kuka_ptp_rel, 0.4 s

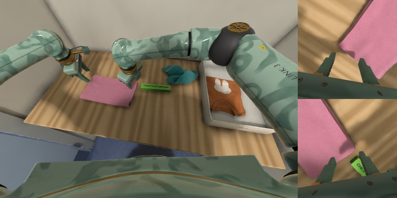R joints 98 -1 -102 80 104 -93 56, 512 64 63, 22 -2 -97, 81 -56 19, 58. L joints 77 54 -72 93 101 -93 -17, 568 317 62, 20 -8 -98, -97 -16 -19, 58. Torso joints 268. Base. Camera 163 -2 486, 50 -2 -87, -3 -100 0

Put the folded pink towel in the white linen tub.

R: PTP_REL {A1 -0.86, A2 -3.07, A3 0.30, A4 4.30, A5 0.04, A6 -0.57, A7 -3.67}
L: PTP_REL {A1 -2.68, A2 6.35, A3 0.07, A4 11.18, A5 1.58, A6 -0.34, A7 -6.70}
